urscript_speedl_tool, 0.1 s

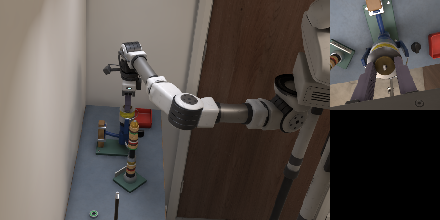R -40 973 1435, 0 100 0, -3 0 100, 31. Camera 1189, 6 56 82, 99 -10 0

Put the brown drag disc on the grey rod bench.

speedl(in_tool([0.001, -0.003, -0.062, 0.00, 0.00, 0.00]), a=5)
rq_move(254)
